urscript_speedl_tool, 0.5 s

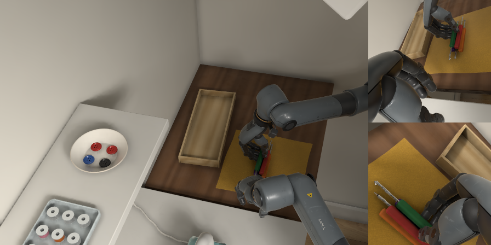R 138 1240 1056, 35 93 -7, -91 36 18, 8, tips 16 34 124, 25 60 124, 6 58 124, -13 56 121. L 107 1156 810, 1 100 1, 34 0 -94, 34, tips 16 -21 123, 26 -72 124, 6 -72 125, -15 -72 121. Base. Camera 1275, -5 71 70, 100 8 0

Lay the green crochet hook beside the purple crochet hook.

speedl(in_tool([0.000, 0.001, 0.001, 0.00, 0.00, 0.00]), a=5) # right
rq_move(221) # right
set_thumb([-0.003, -0.025, 0.006]) # right
set_index([0.002, 0.018, 0.004]) # right
set_middle([0.000, 0.010, 0.002]) # right
set_ring([0.000, 0.009, 0.001]) # right
speedl(in_tool([-0.001, 0.000, 0.001, 0.00, 0.00, 0.00]), a=5) # left
rq_move(178) # left
set_thumb([0.001, -0.003, 0.000]) # left
set_index([0.000, 0.003, 0.000]) # left
set_middle([0.000, 0.003, 0.001]) # left
set_ring([0.000, 0.003, 0.000]) # left
set_base([0.000, 0.000, 0.000])
